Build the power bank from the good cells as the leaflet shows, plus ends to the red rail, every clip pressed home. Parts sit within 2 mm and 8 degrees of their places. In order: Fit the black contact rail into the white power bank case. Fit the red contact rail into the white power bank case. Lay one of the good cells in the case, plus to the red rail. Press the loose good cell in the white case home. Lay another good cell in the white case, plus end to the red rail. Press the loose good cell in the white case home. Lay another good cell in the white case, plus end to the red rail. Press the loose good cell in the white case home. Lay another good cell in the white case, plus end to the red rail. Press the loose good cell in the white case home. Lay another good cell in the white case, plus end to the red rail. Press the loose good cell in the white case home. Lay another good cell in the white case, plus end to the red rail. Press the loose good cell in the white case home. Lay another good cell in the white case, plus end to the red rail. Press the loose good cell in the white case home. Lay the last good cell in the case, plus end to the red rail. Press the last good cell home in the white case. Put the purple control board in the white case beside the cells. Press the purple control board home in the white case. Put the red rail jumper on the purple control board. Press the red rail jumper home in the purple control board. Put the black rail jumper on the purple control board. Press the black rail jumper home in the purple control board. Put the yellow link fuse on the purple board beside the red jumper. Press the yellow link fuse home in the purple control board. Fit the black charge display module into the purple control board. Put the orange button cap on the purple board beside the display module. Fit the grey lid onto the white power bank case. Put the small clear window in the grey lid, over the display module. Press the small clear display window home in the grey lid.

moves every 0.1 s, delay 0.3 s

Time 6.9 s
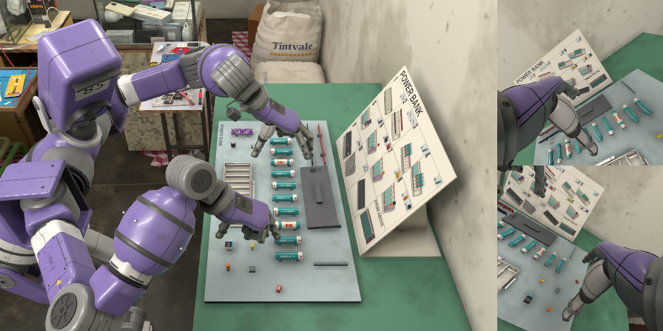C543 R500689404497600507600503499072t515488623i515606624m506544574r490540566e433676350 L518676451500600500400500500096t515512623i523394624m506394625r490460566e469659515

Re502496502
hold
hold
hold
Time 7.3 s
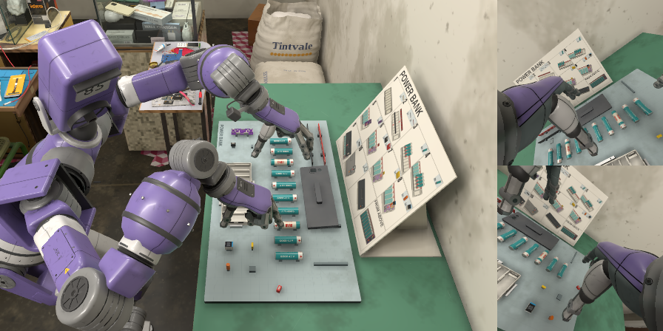C543 R502688409500600500600500500072t515488623i515606624m506544574r490540566e437671353 L518676451500600500400500500096t515512623i523394624m506394625r490460566e469660515

Rt500501500i500499500 L502502504t500499500i500503501m500501500
Rt500506502i500494502 L503504509t500494501i500510501m500507500e499499511
Rt500509501i500491501 L506507515t500488501i500514501m500512500e498497517
Rt500508501i500492501 L508508519t500486501i501512500m500512500e499501519
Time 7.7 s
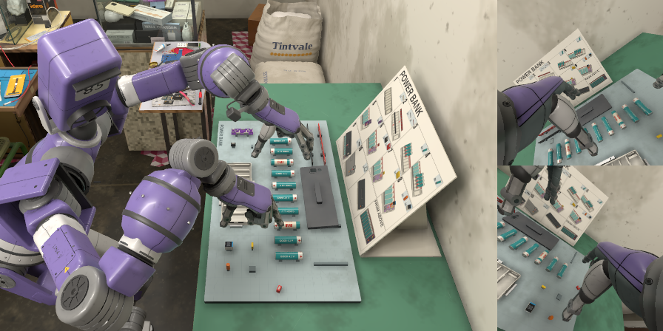C543 R502688409500600499600500500072t515488623i515605624m506544574r490540566e437671353 L518676451500600500400500500096t515512623i523395624m506394625r490460566e469660515

Ri500495500 L511511525t500488500i501511500m500512500
Rt500504500i500496500 L513514529t500488500i500511500m500512500
Rt500504500 L513515532t500487500i500511500m500512500
Rt500504500i500496500 L513515532t500487500i500511500m500512500
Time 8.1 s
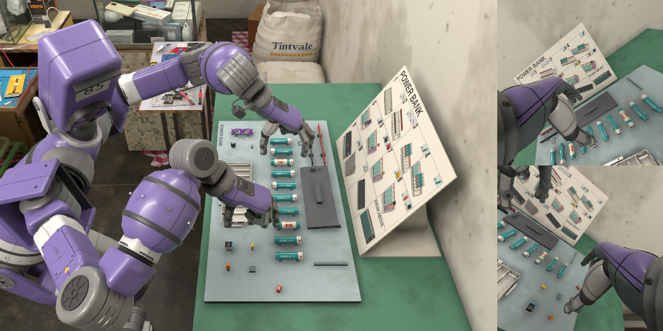C543 R502688409500600499600500500058t515497625i515596625m506544574r490540566e437671353 L521679458500600500400500500075t515499624i524410626m506407625r490460566e469660521

Rt500513501i500487501m500500498r500501498 L513515532t500489500i500512500m500512500
Rt500503500i500497500m500499500r500501500 L514515532t500491500i500513500m500512500
Rt500498500i500504500m500500501 L514515532t500491500i500508500m500512500e494508524
Rt500494499r500500501 L513515532t500490500i500506500m500505500e494512523
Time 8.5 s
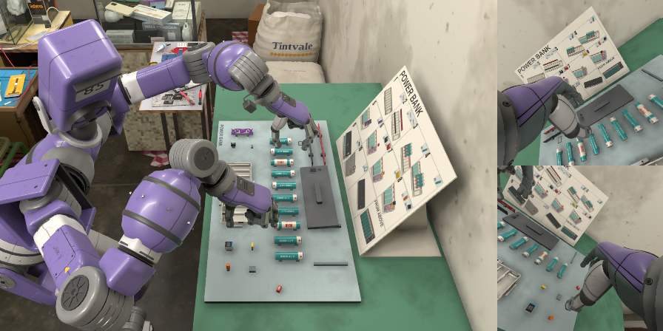C543 R502688409500600499600500500050t515502625i516591626m506544574r490540566e437671353 L527686472500600500400500500045t515483624i524424626m506422625r490460566e468665532

L513515533t500496500m500505500e495516521
L514516532t500496500
L514515532500500499500t500495499i499504499m500504499
L513515532t500498500i500501500m500501500
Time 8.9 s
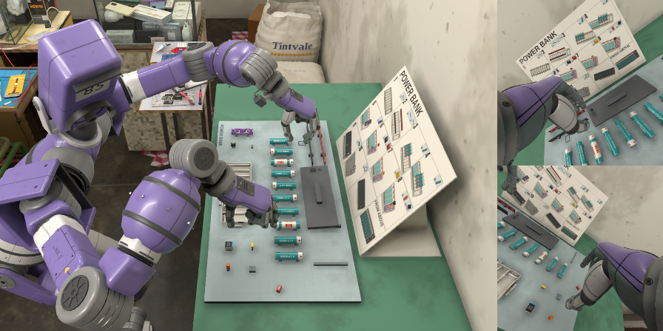C543 R502688409500600499600500500050t515503625i515592626m506544574r490541566e437671353 L532692486500600500400500500022t515472625i524436626m506434625r490460566e466671542

L513515532
L514516533
L513516530
L511517528
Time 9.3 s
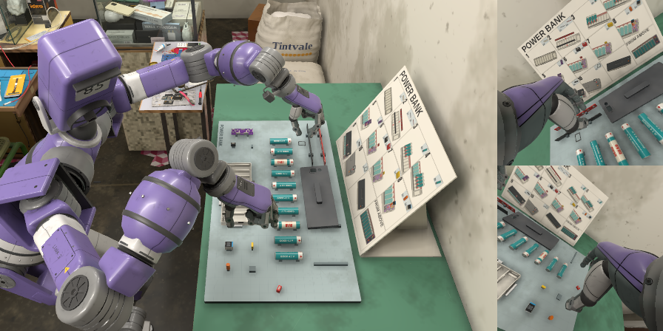C543 R502688409500600499600500500051t515502624i515592626m506544575r490541566e437671353 L538699500501600500400501500016t515469624i524438625m506437625r490460566e464676550

L508520520
L505522513e494508509
L503521506
L501516502
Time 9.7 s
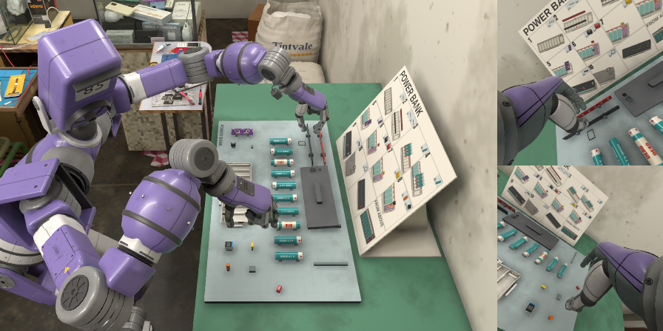C543 R502688409500600499600500500051t515502624i515592626m506544575r490541566e437671353 L543707513501600500400501500017t515469625i524438626m506437625r490460566e461681555

L500513500
L500508500
hold
hold
